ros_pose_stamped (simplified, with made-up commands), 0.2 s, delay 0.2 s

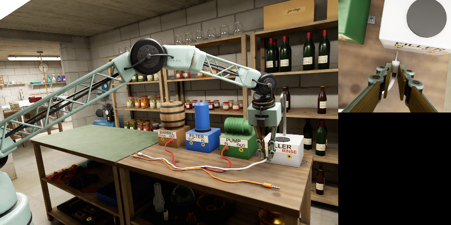R 888 -682 868, 21 1 -98, 1 -100 0, 16. Base. Camera -120 -923 1263, 78 60 -17, 60 -80 -8
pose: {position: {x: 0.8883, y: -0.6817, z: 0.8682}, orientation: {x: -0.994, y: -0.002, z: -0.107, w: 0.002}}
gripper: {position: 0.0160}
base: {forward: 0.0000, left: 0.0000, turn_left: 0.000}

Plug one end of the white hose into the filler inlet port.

pose: {position: {x: 0.9120, y: -0.6824, z: 0.8687}, orientation: {x: -0.994, y: -0.003, z: -0.106, w: -0.001}}
gripper: {position: 0.0000}
base: {forward: 0.0000, left: 0.0001, turn_left: -0.001}
